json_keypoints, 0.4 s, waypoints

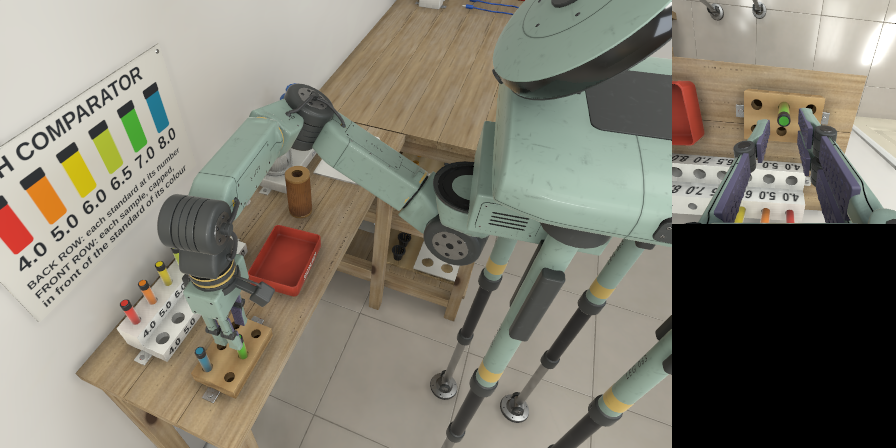R 558 305 122, -1 0 -100, 4 100 0, 30. Base. Camera 289 616 767, 19 -65 -73, -96 -27 -1
{"arm": {"points": [559.3, 304.9, 242.1, 557.3, 279.7, 122.1, 559.3, 330.2, 122.1]}, "base": [0.0, 0.0, 0.000]}

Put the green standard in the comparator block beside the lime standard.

{"arm": {"points": [559.4, 304.8, 197.6, 557.3, 279.6, 77.6, 559.3, 330.1, 77.6]}}
